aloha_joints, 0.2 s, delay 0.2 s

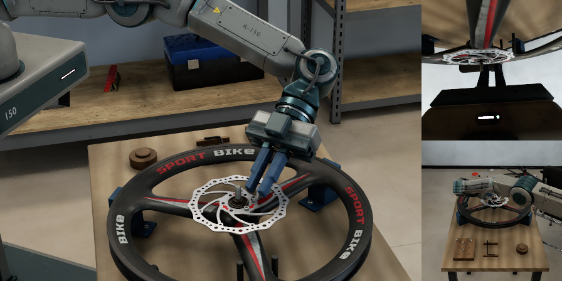R joints -5 79 -11 34 -47 84 -67, 748 -161 122, -13 -84 -52, 99 -15 0, 12. Torso joints 554. Camera 1099 -1018 745, -39 77 -50, 90 42 -5
[-0.088, 1.382, -0.184, 0.593, -0.819, 1.474, -1.172, 0.11, 0.554]

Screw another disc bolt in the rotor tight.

[0.183, 1.214, 0.143, 0.644, -0.447, 1.356, -1.342, 0.11, 0.554]
